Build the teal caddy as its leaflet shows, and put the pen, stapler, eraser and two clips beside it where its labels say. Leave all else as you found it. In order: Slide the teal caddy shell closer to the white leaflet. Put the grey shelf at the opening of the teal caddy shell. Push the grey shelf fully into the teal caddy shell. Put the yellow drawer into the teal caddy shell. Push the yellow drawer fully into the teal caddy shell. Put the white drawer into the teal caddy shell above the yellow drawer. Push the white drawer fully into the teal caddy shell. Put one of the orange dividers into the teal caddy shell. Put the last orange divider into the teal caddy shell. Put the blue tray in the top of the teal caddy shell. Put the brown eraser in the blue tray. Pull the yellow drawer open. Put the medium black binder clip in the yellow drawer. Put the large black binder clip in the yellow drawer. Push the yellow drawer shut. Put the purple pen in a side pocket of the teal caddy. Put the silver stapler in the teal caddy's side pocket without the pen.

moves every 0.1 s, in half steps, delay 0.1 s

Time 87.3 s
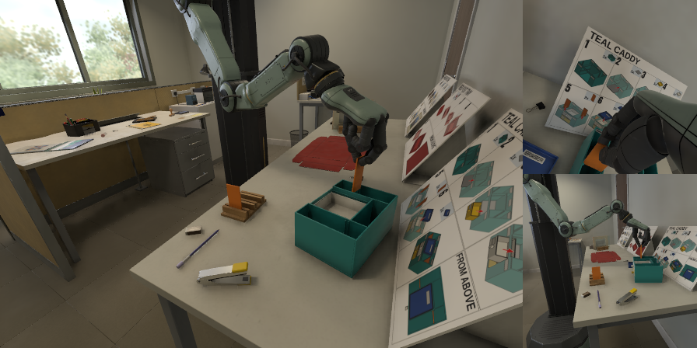C525 R554552377508600501563495423000t519546648i530562650m508564649r487552568e477524462

R495512497506498493500
R493516496508498494500
R493518494508500494500
R493526494508500494500
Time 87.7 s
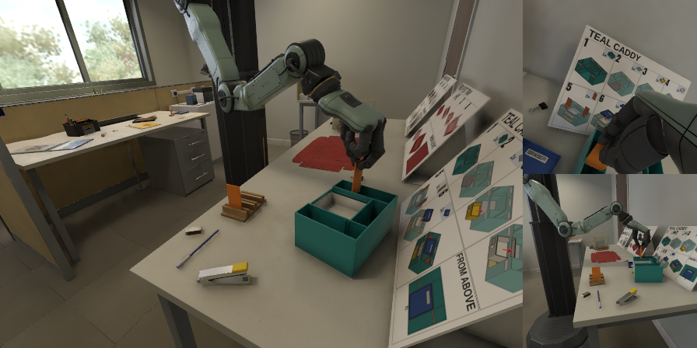C525 R552556376513599507564497423000t519546648i530562650m508564649r487552568e475524461

R495534495506500493500
R497544497
R496550499500500498500
R498546500
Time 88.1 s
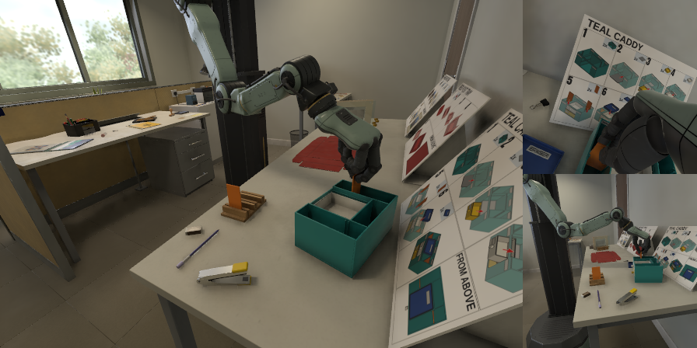C525 R552565375516598509564497423000t519546648i530562650m508564649r487552568e474525462

R498536500
R498526500
R500520502
hold
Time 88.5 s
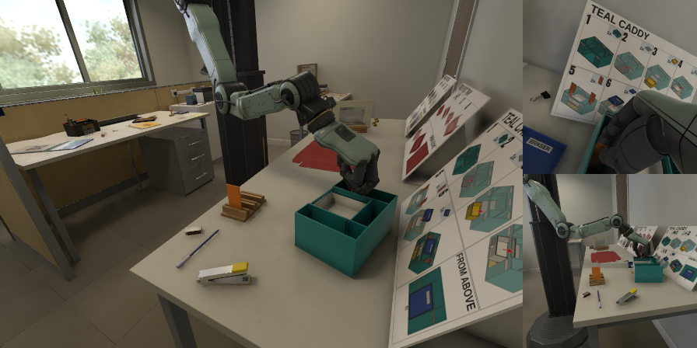C525 R552571375516598509564497423000t519546648i530562650m508564649r487552568e473525462

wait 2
Rt501510497i499494498m500497499
Rt500504499i500498499m500499500
Rt500499500i499500500m500501500
Ri499501500
Rt500499500
Rt500499500i500501500m500501500
Rt500497500i500503500m500503500
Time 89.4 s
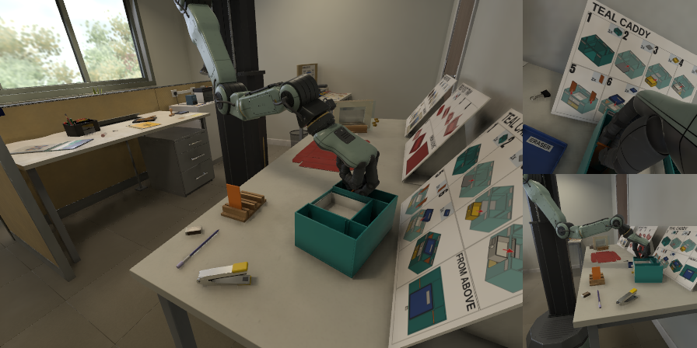C525 R552571375516598509564497423002t519544648i530565651m508566649r487552568e473525462

R500500500t500494500i500508499m500507500r500498503
Ri501511499m500509500r500497507
Rt500498500i501507499m500508500r500497508
Ri500502500m500505501r500499507
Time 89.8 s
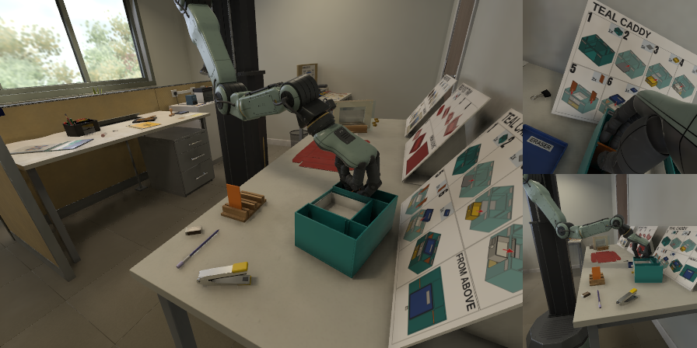C525 R552572375516598509564497423016t519539648i531574650m508575649r487549574e473525462

R498500500m500503501r500500505
R498496500r500500503
R498478500i500499500m500500501
R500456498
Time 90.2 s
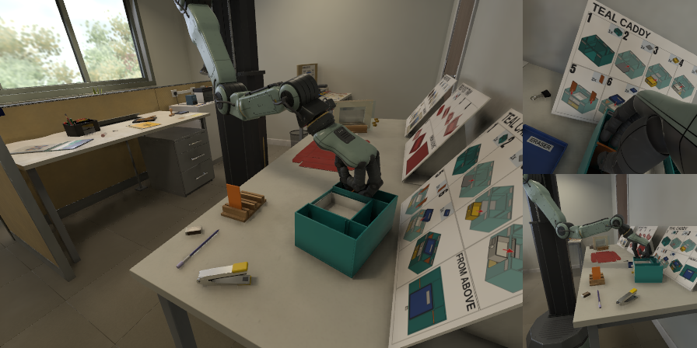C525 R552570375516598509564497423017t519539648i530573650m508577650r487549579e473525462

R500444498m500497500
R500444500m500497499
R500454500
R502466500m500498500
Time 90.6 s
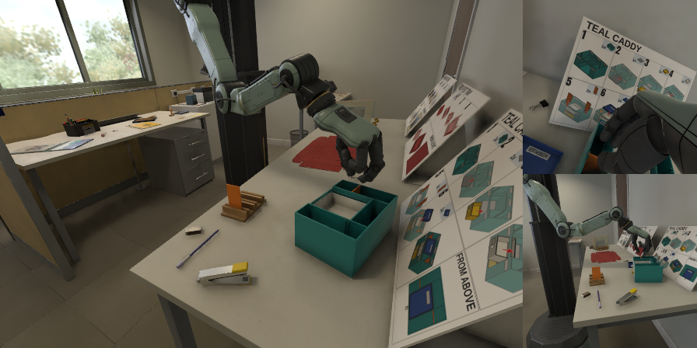C525 R552558375516598508564496423015t519539648i530573650m508574650r487549579e474524461

R502482500m500499500
R500494500
hold
R500500502
R497500503500502500500t500498500i500503500m500503500
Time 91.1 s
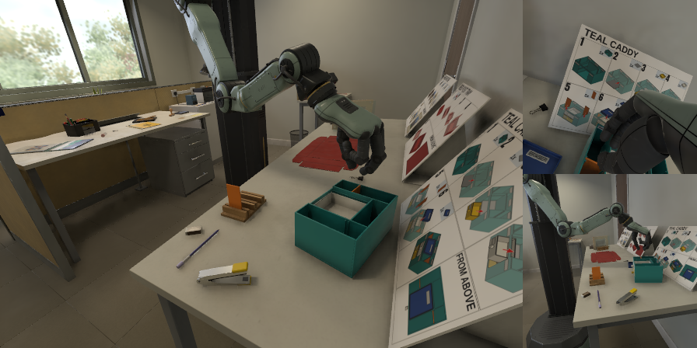C525 R552556375516598508564496423015t519539648i530573650m508573650r487549579e474524460

R476496506500510500500t500494500i500506500m500506500
R450492510502520500500i500506500m500506500
R429490513501528502500
R417488518501534502500
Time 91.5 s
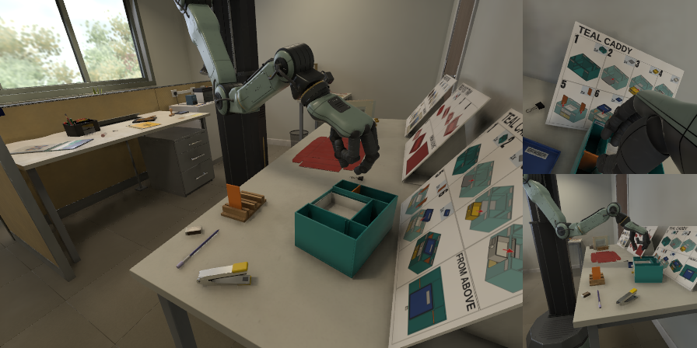C525 R544555377516598507555497417026t519534648i530579650m508579650r487549579e470528466

R404490521501540502500t501499500
R393494523501546502500
R389498524501548502500
R387500523501546502500
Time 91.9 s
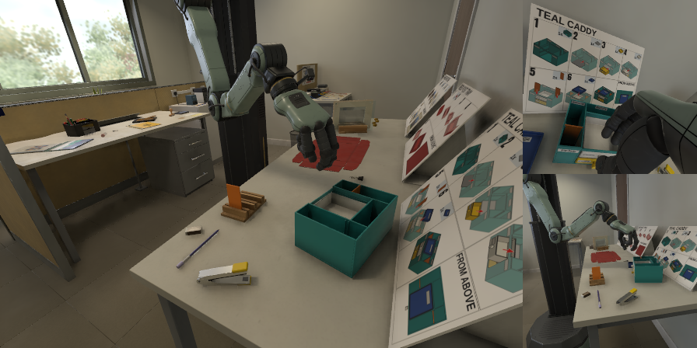C525 R523553381518598502526498404027t520533648i530580650m508580650r487549579e461535477

R387506523503546503500
R389512524503548505500
R391516524503548505500
R393520525503546505500
